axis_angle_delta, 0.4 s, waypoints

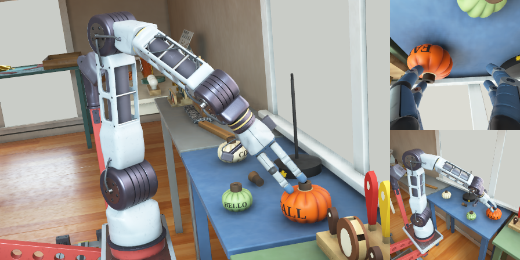R 663 -329 90, 57 -5 -82, 8 100 0, 121, tips 18 -69 147, 18 68 147, -18 68 147, -18 -68 147. Camera 315 -1431 512, 13 96 -25, 98 -16 -11

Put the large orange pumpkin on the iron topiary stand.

position: -2.2 -5.3 0.0; rotation: 0.01 -0.01 -1.00 9.8; gripper: 12.1; thumb: 0.0 0.1 0.0; index: 0.0 0.0 0.0; middle: 0.0 0.0 0.0; ring: 0.0 0.0 0.0
